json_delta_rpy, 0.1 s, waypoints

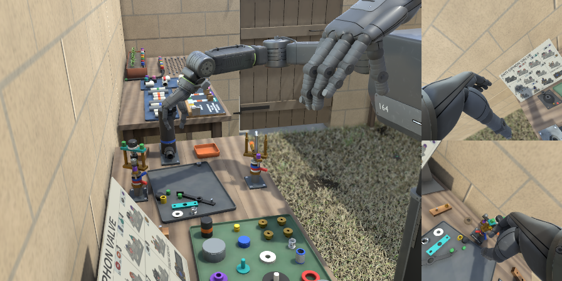R 612 -382 1088, -2 7 -100, 100 -1 -2, 14, tips 13 21 104, 13 58 105, 5 36 62, -8 34 55, -18 33 50. L 543 339 1389, 0 0 -100, -100 0 0, 81, tips 13 10 103, 18 -89 104, 3 -90 105, -11 -90 102, -24 -88 86. Base. Camera 814 705 1522, -25 -88 -40, -96 29 -3

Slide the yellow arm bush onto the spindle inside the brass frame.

{"right": {"position": {"x": 11.1, "y": 27.1, "z": -15.4}, "rotation": {"roll": 0.8, "pitch": -0.7, "yaw": 0.7}, "thumb": {"thumb_x": -0.1, "thumb_y": -0.4, "thumb_z": 0.1}, "index": {"index_x": -0.3, "index_y": -0.3, "index_z": 0.2}, "middle": {"middle_x": -0.1, "middle_y": 0.1, "middle_z": 0.2}, "ring": {"ring_x": 0.0, "ring_y": 0.0, "ring_z": 0.1}, "little": {"little_x": 0.3, "little_y": -0.4, "little_z": -1.2}}, "left": {"position": {"x": -0.9, "y": -0.9, "z": 0.5}}, "base": {"forward": -0.1, "left": 0.9, "turn_left": 0.0}}
